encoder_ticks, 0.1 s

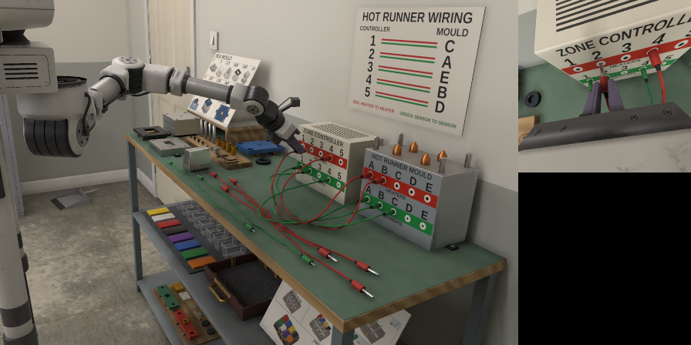R joints -57 103 99 97 114 48 -54, 921 94 134, 71 2 -71, 1 -100 -2, 14. Torso joints 634. Base. Camera 147 -995 505, 48 82 -32, 87 -50 3
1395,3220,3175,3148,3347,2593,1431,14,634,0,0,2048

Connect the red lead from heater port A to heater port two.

1411,3216,3177,3121,3340,2591,1445,0,634,0,0,2048
